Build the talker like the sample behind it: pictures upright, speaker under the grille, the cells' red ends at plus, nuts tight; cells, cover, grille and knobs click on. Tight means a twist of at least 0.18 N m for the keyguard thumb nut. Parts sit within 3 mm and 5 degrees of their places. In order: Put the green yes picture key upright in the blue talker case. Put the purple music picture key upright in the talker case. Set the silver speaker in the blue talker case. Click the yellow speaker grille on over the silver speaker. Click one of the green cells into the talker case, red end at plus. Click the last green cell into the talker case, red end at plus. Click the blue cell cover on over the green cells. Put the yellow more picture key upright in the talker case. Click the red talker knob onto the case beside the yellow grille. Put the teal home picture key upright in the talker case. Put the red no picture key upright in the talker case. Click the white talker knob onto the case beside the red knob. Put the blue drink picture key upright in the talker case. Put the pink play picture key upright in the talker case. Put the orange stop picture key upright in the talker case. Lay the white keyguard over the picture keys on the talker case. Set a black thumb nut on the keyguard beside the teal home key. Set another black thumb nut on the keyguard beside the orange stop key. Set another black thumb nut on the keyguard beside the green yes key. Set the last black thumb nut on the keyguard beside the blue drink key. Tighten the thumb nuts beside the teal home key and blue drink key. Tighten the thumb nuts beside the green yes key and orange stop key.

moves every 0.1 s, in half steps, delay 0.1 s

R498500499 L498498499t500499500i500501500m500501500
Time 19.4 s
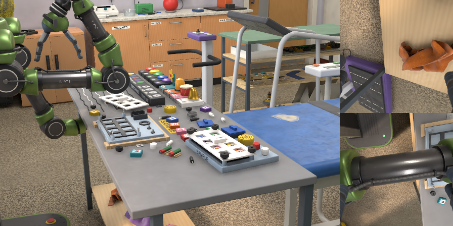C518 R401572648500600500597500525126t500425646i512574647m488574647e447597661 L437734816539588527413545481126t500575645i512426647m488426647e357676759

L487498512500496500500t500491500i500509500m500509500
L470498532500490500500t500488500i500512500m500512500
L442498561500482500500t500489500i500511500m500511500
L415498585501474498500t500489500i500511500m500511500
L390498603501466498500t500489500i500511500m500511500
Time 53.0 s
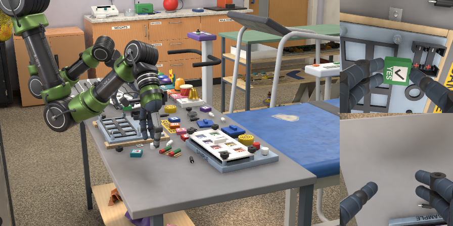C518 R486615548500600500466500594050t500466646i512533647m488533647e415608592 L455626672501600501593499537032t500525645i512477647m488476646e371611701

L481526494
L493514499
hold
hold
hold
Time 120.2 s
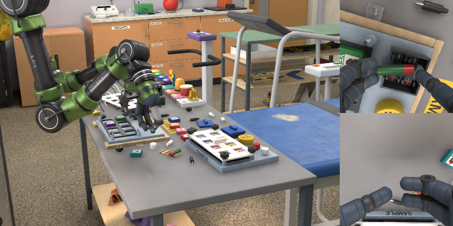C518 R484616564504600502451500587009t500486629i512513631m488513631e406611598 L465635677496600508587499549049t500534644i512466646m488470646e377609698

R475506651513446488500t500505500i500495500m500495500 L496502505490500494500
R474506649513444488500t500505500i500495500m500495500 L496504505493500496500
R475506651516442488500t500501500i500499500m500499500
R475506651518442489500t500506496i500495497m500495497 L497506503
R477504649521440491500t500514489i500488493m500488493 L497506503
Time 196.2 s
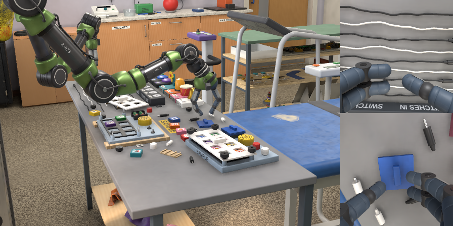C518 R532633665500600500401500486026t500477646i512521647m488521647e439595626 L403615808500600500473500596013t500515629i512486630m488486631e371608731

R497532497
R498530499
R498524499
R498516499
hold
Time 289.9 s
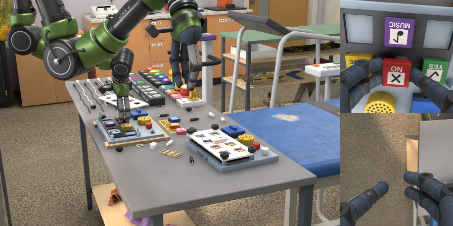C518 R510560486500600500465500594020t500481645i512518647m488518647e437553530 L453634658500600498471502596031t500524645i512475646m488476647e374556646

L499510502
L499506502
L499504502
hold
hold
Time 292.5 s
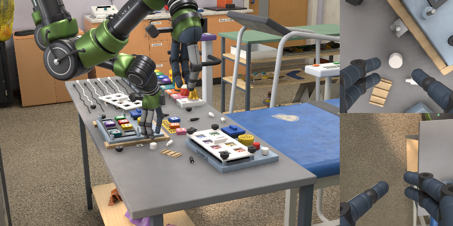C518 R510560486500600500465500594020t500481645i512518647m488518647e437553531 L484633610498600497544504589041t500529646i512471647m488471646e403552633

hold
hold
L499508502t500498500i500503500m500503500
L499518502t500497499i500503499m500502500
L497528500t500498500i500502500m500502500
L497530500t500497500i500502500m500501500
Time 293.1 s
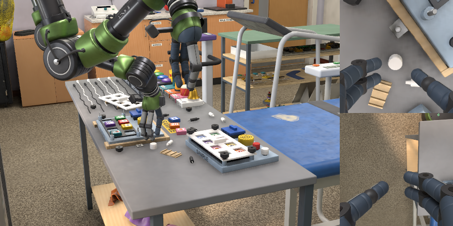C518 R510560486500600500465500594020t500481645i512518647m488518647e437553530 L484634610498600497544504590039t500529645i512472647m488473646e403552633

L497530500t500501500i500499500m500499500
L499528502t500501500i500501500m500501500
L499522502t500501500
L499516502m500501500
L497508500
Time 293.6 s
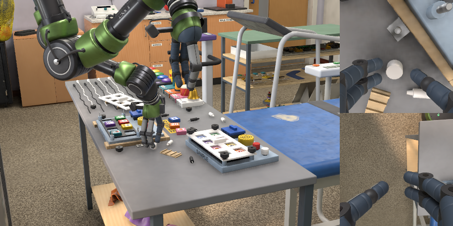C518 R510560486500600500465500594020t500481645i512518647m488518647e437553530 L484642610498600497544504590036t500527645i512474646m488474646e406551632

hold
Li500499500
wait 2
L496500502t500496500i500505500m500504500
Li500505500
Lt500496500m500504500
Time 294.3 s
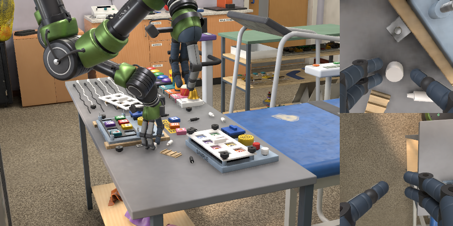C518 R510560486500600500465500594020t500481645i512518647m488518647e437553531 L484643610498600497544504590035t500527645i512475646m488475646e406551632

Lt500496500i500505500m500504500
Lt500496500i500505500m500504500
Lt500496500m500504500
Lt500496500i500505500m500504500
Lt500496500i500505500m500504500
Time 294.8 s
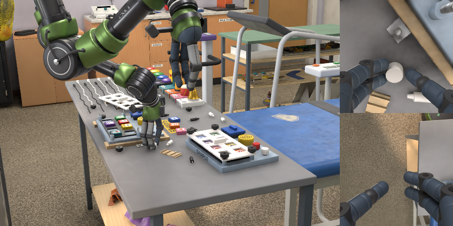C518 R510560486500600500465500594020t500481645i512518647m488518647e437553531 L484643610498600497544504590021t500520645i512482646m488481646e406551632

Lt500496500i500505500m500504500
Lt500500501i500501500m500499500
Lt500497499i500502499m500502499
Lt500494497i500504498m500503498
L497500503m500504499
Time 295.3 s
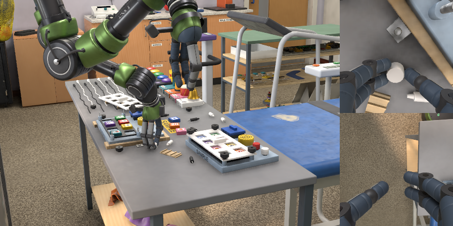C518 R510560486500600500465500594020t500481645i512518647m488518647e437553531 L484643610498600497544504590018t500518646i512485647m488483646e406551632

Li500505498m500504499
Lt500495499
L497498500m500505499
L497494500i500505499
L497486500
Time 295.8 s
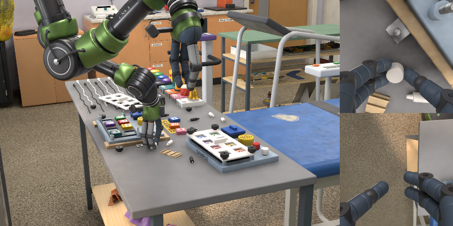C518 R510560486500600500465500594020t500481645i512518647m488518647e437553531 L483643611498600497544504590016t500517645i512485646m488484646e406551632

L497464503500502500500
L496444510500506500500
L495432546498520499500
L490434584500532500500
L489452610500536500500
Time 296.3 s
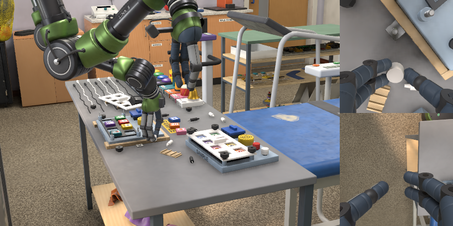C518 R510560486500600500465500594020t500481645i512518647m488518647e437553531 L483636611498600497546504588016t500517645i512485647m488484646e401553635

L489474610500532500500
L490500582500522500500
L495514549501514498500
L496514520
hold
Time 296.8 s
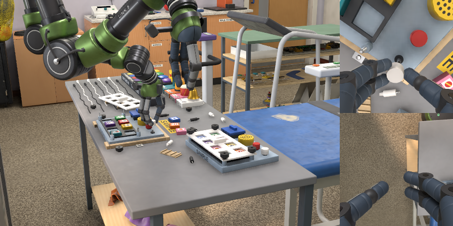C518 R509560487500600500465500594020t500481645i512518647m488518647e437553530 L482630633497600497566505575016t500517645i512485647m488484646e390555642

hold
hold
hold
L499506502
L500510500
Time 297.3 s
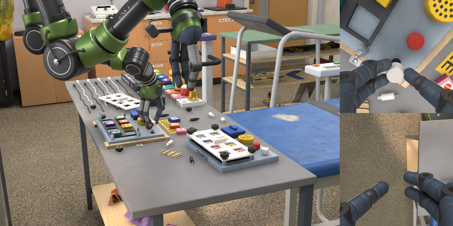C518 R510560486500600500465500594020t500481645i512518647m488518647e437553530 L482631633498600497566504575016t500517645i512485647m488484646e390556643

L500514500
L497514500
L497516500
L496516502
L499514502
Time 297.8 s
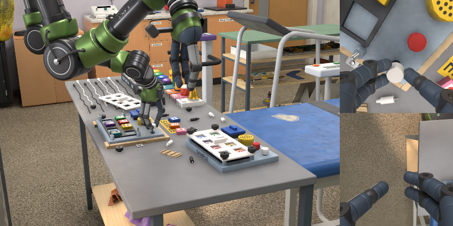C518 R510560486500600500465500594020t500481645i512518647m488518647e437553530 L482634633497600497566504575016t500517645i512485647m488484646e391555642

L499510502
L499508502500498500500
hold
L497504500
hold
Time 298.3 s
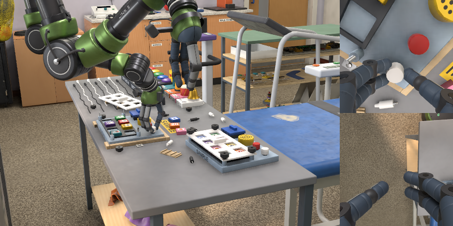C518 R509560486500600500465500594020t500481645i512518647m488518647e437553530 L482636633497600497566504575015t500517645i512485647m488484646e392555642

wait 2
L499506502t500486494i500512495m500511496
L499510502t500473486i500522490m500521491
L497516500t500463476i500531483m500530484
L497520500
L497522500t500466478i500531483
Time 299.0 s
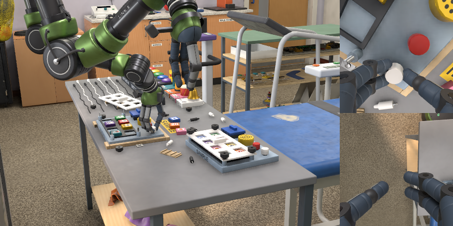C518 R509560486500600500465500594020t500481645i512518647m488518647e437553530 L482637633498600497566504575012t500514644i512486646m488485645e392555642

L497526500t500467479
Lm500528486
L496522499
L496514499
L496508499
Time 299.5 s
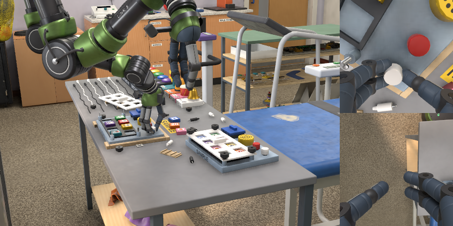C518 R509560486501600500465500594020t500481645i512518647m488518647e437552531 L483638633498600497566504575010t500513642i512485645m488486645e393555642

L496502499
L496498499
L496498499
L496498499
L496498499
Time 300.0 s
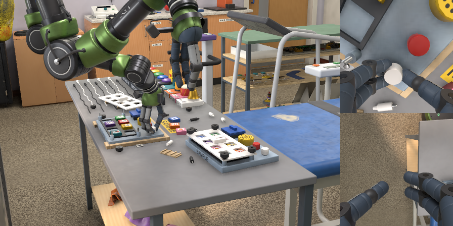C518 R510560486500600500465500594020t500481645i512518647m488518647e438553530 L483638633497600497566504575010t500513643i512485646m488486645e392555642

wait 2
Lt500474485i500524489m500522490
L496496499t500491496i500509497m500508497
Lt500501500i500499500m500499500
L497492500t500502500i500498500m500498500
L497472503t500502500i500497500m500497500
L499454513500502500500t500502500i500496500m500496500
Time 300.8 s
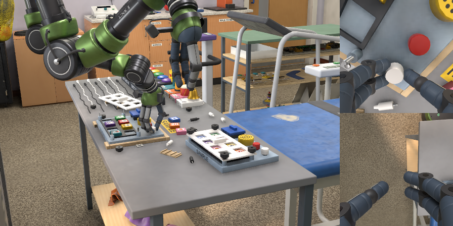C518 R510560486500600500465500594020t500481645i512518647m488518647e437553530 L482637633497600497566504575017t500517643i512483646m488484646e392555642

L515454550500508500500t500513501i500486500m500486500
L529468591500516500500t500515501i500484500m500484500
L541484623501522498500t500513501i500488500m500488500
L545494637501526498500t500507501
L547498641501526498500m500498501
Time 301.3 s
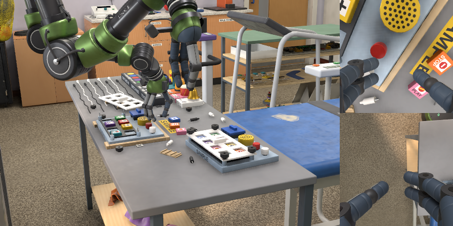C518 R509560486500600500465500594020t500481645i512518647m488518647e437553530 L487630646497600497572504570045t500531644i512469646m488469646e392555644

L545498637503526497500
L540500622503522497500
L533504603503518497500
L520514568
L511524536501506498500
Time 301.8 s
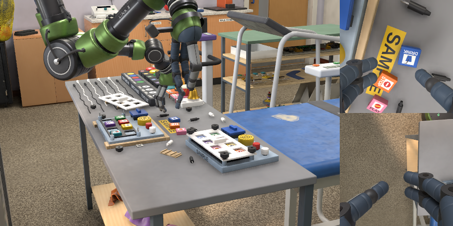C518 R510560486500600500465500594020t500481645i512518647m488518647e437553530 L499630676498600498584503555050t500534645i512467646m488467647e402553650

L501522511
hold
hold
hold
hold
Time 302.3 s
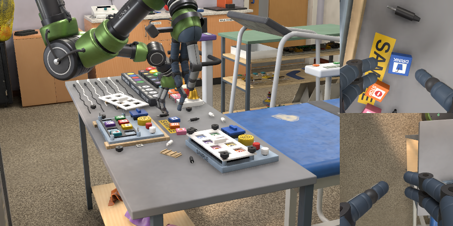C518 R510560486500600500465500594020t500481645i512518647m488518647e437553530 L500634678498600499585502553050t500534645i512467646m488467647e405552651

L502508501500504500500
L506518500500508500500
L508528499500512500500
L508530499500512500500
L504530501
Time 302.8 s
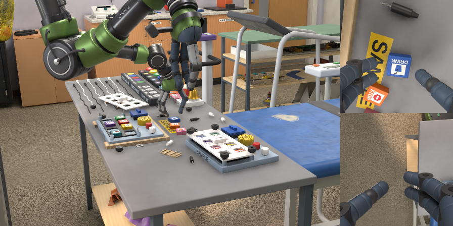C518 R510560486500600500465500594020t500481645i512518647m488518647e437553530 L501637678498600499587502549050t500534645i512467646m488467647e407552652

L500528500
L497522500
L497514500
L499508502
hold
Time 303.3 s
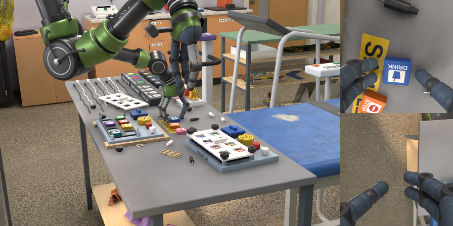C518 R510560486500600500465500594020t500481645i512518647m488518647e437553530 L502642678498600499588502547050t500534645i512467646m488467647e410551653

hold
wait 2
L497498500t500495500i500505500m500505500
hold
Lt500495500m500506500
Lt500495500i500505500m500506500
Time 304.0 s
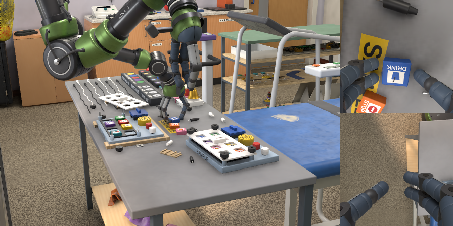C518 R510560486500600500465500594020t500481645i512518647m488518647e437553530 L502643678498600499588502547044t500531645i512470646m488470647e410550653

Lt500495500i500505500m500506500
L497500500t500495500m500506500
Lt500498500i500505500m500506500
Lt500499500i500501500m500502499
Lt500496499i500502500m500504499
Lt500492498i500504499m500506498
Lt500490497i500506498m500507498
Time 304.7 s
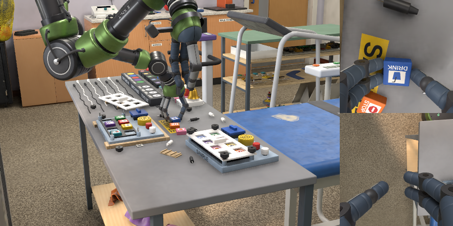C518 R510560486500600500465500594020t500481645i512518647m488518647e437553530 L502643678498600499588502547033t500526645i512476647m488476647e410550653

hold
Lm500508498
L497498500i500506499
L497494500
L497486500
L499466502498498499500
L497442500498492499500
L480412496500474500500
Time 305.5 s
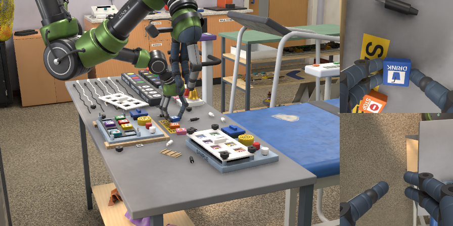C518 R510560486500600500465500594020t500481645i512518647m488518647e437553530 L501641678498600499588502547032t500525645i512476647m488477647e409551653

L455396490500454500500
L417414483500436500500
L382446477500426500500
L358478472500418500500
L349492470502414501500
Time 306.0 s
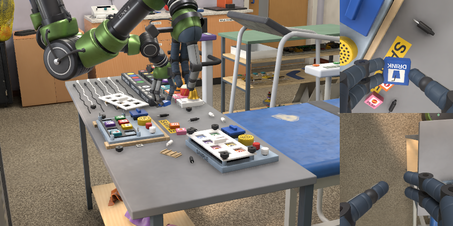C518 R510560486500600500465500594020t500481645i512518647m488518647e437553530 L490623676499600498567502574031t500525645i512476647m488477647e394555648

L346498470500412503500
L348500471500412503500
L349504470499416502500
L353508471500422500500
L373526475500434503500
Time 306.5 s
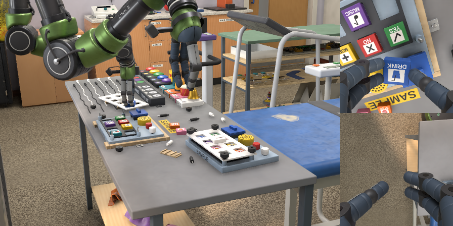C518 R510560486500600500465500594020t500481645i512518647m488518647e437553530 L457622670501600498507502600031t500525645i512476647m488477647e369556644

L402542481500448503500
L441550489500466503500
L471548496499482502500
L492532501
hold
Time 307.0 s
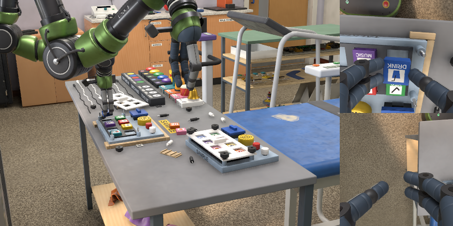C518 R509560486500600500465500594020t500481645i512518647m488518647e438553530 L437629667501600498472502596031t500525645i512476647m488477647e358554644

hold
hold
hold
hold
L498504499
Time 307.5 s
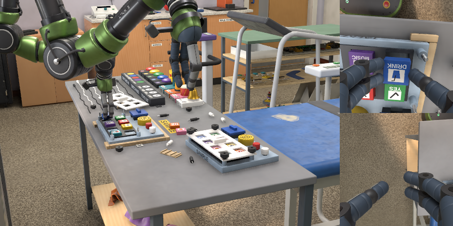C518 R509560486500600500465500594020t500481645i512518647m488518647e438553530 L437632667501600498471502596031t500525645i512476647m488477647e359554644

L498508499t500492498i500507498
L498512499501502498500
L499512502
L497512500
L497512500
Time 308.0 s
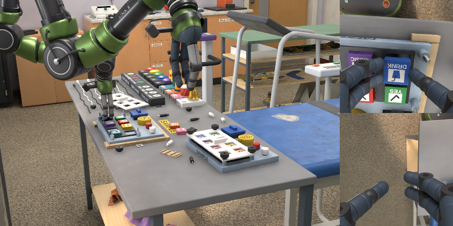C518 R510560486500600500465500594020t500481645i512518647m488518647e438553530 L437634667501600498471502596031t500525645i512476647m488477647e359554644

L497512500
L499510502
L499506502
L499504502500500500500
L499504502
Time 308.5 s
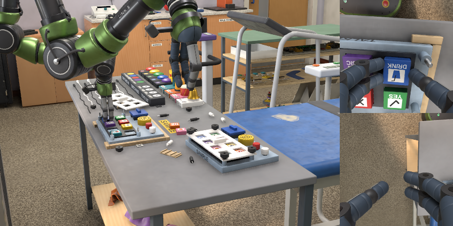C518 R509560486500600500465500594020t500481645i512518647m488518647e438553530 L437636667501600498471502596031t500525645i512476646m488477647e359554644

hold
hold
L500500500
L499498502
L499494502
L499490502
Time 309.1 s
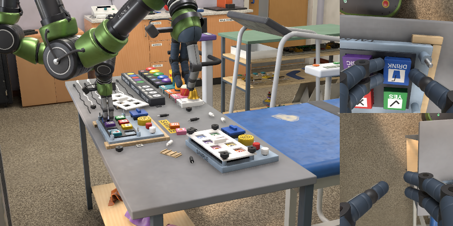C518 R510560486500600500465500594020t500481645i512518647m488518647e438553530 L437636667501600498472502596031t500525645i512476646m488477647e359554644

L499490502
L497490500
L497494500
hold
hold
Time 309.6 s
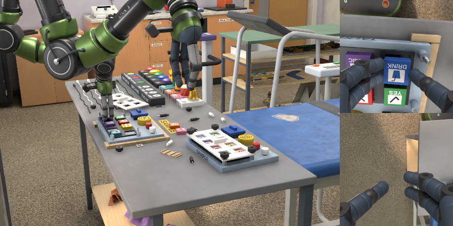C518 R510560486500600500465500594020t500481645i512518647m488518647e438553530 L437634667501600498471502596031t500525645i512476646m488477647e359554644

hold
L500504500
L500508500
L499512502
L497510500
L497508500
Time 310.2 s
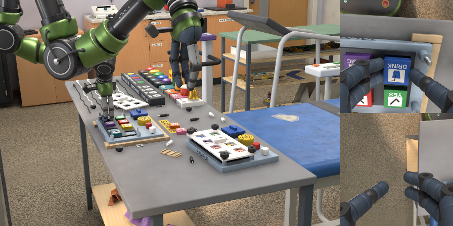C518 R510560486500600500465500594020t500481645i512518647m488518647e438553530 L437636667501600498471502596031t500525645i512476646m488477647e359554644

hold
L499506502
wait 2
Lt500494499i500505499m500506499
L499502502t500498500i500502500m500502500
Lt500501500i500499500m500499500
L500496500t500502500i500498500m500498500
L504476498t500503500i500497500m500497500
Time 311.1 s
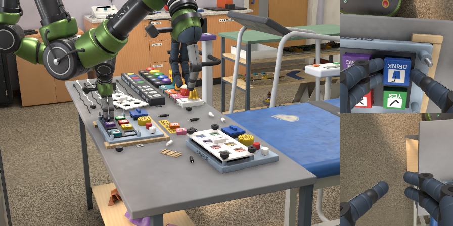C518 R510560486500600500465500594020t500481645i512518647m488518647e438553530 L437636667501600498471502596034t500526645i512475646m488476647e360554644

L518454494500502500500i500497500
L560446483500504500500i500498500m500497500
L606450470500508500500
L642458459500510500500t500501500i500499500
L653462455499512502500
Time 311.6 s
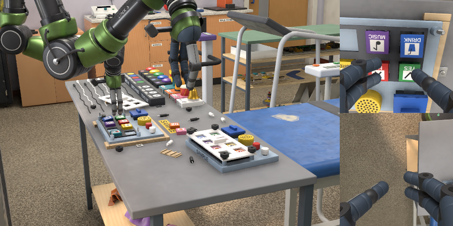C518 R509560486500600500466500594020t500481645i512518647m488518647e438553530 L450627663501600498474502597039t500529645i512472647m488472647e366555645

L656464455499514502500
L653464455498514499500
L650464455498512499500
L649464457498512499500
L638466460498512499500
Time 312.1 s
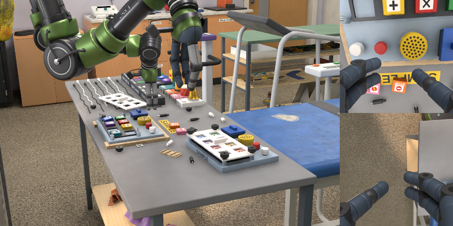C518 R510560486500600500465500594020t500481645i512518647m488518647e437553530 L484620652500600498484502599041t500529645i512472647m488472647e398554644

L622470466500510497500
L592476474
L564482481501504498500
L533490492
hold
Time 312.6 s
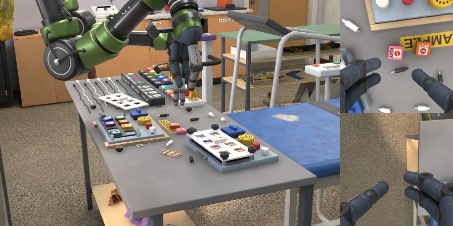C518 R510560486500600500465500594020t500481645i512518647m488518647e437553530 L507614644500600498490502599041t500529645i512472647m488472647e422545640

L500498500498500499500
hold
hold
hold
R499508502e503508500 L499508502e503508500
R497522500e503524500 L497524503e503524500
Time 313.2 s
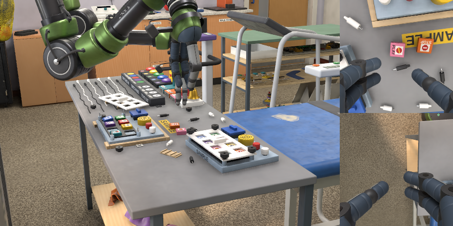C518 R510560486500600500465500594020t500481645i512518647m488518647e437553530 L508614644500600498490502599041t500529645i512472647m488472647e424544639

R496542502e500542500 L496542502e504538501
R496556502e496550502 L497556500e506546500
R497558503e496552502 L497560500e506548500
R499554502e499550502 L499554502e506548500
R497548500e503550500 L499548502e503548500
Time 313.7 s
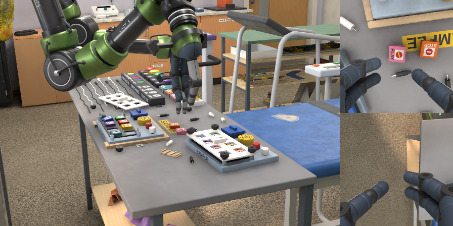C518 R509568486500600500466500594020t500481645i512518647m488518647e437561531 L507622644500600498490502599041t500529645i512472647m488472647e425552639

R497546500e503550500 L497546500e503550500
R496538502e507548498 L497538500e500550500
R496522502e508536497 L496524502e500538500
hold
hold
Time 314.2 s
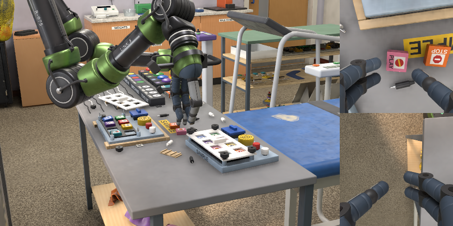C518 R509579486500600500465500594020t500481645i512518647m488518647e437571531 L508633644500600498490502599041t500529645i512472647m488472647e424563639

hold
hold
hold
L497508500t500502500i500498500m500497500
L497518500t500505500i500495500m500495500
L497528500
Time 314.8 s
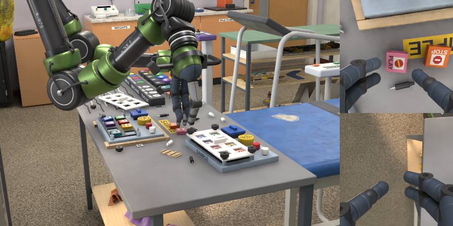C518 R509579486500600500465500594020t500481645i512518647m488518647e437572530 L507634644500600498490502599041t500530645i512472647m488472647e424564639

L499530502t500503500i500497500
L497532500500498500500
L499528502
L499522502
L499514502
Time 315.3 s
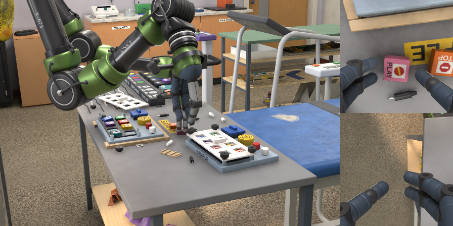C518 R509579486500600500465500594020t500481645i512518647m488518647e437572531 L507641644500600498489502599050t500534645i512467647m488467647e426563639

L497508500
hold
hold
hold
Lt500495500i500505500m500505500
hold
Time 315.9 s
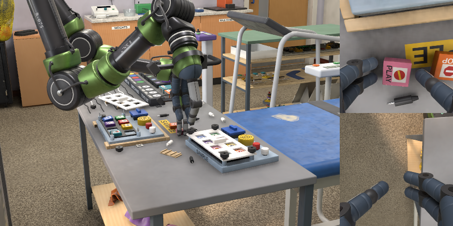C518 R509579486500600500465500594020t500481645i512518647m488518647e437572531 L507643644500600498489502599050t500534645i512467647m488467647e427562639

Lt500495500i500505500m500506500
Lt500495500i500505500m500506500
Lt500495500i500505500m500506500
Lt500495500i500505500m500506500
Lt500498500i500505500m500506500
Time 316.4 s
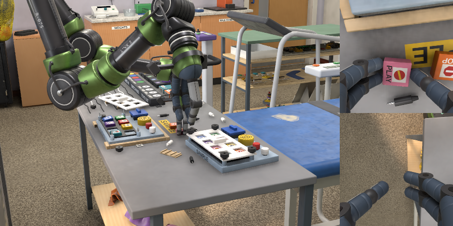C518 R509579486500600500465500594020t500481645i512518647m488518647e437572531 L507643644500600498489502599034t500526646i512475647m488475647e427562639

Li500501499m500502499
Lt500495498i500503499m500504498
R499498502 Lt500491497i500505498m500506497
Lt500490497m500507498
Li500506499
Lt500492498
